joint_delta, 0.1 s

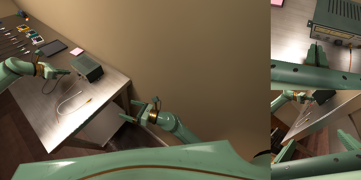R joints -6 23 -34 121 -125 32 -35, 343 12 873, 46 87 -19, 75 -50 -43, 110. L joints 54 56 -51 70 -92 59 -68, 612 374 896, 51 -51 -69, -70 -71 1, 6. Torso joints 322. Head -6 57. Camera 142 -7 1345, 55 -5 -84, -10 -100 0

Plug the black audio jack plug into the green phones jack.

L490499510499514492489494
